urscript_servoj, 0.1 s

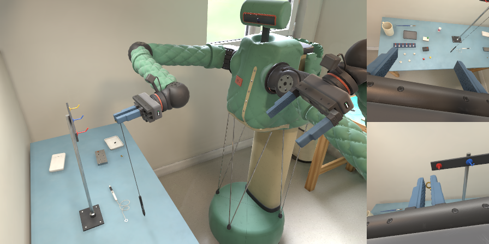R joints 100 4 -92 94 -164 83 89, 863 280 1279, 99 10 -11, 11 -99 4, 12. L joints 19 72 35 114 -92 97 7, 579 655 1370, 74 -19 -65, -23 -97 3, 110. Torso joints 676. Camera 1007 1002 1668, -39 -78 -50, -89 45 -1
servoj([1.7471, 0.0766, -1.6051, 1.6394, -2.8639, 1.4518, 1.5565]) # right
rq_move(227) # right
servoj([0.3365, 1.2504, 0.6038, 1.9879, -1.6143, 1.6880, 0.1207]) # left
rq_move(0) # left
set_torso([0.676])

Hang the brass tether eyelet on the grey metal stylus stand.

servoj([1.7650, 0.0699, -1.6375, 1.6183, -2.8637, 1.5039, 1.6219]) # right
rq_move(235) # right
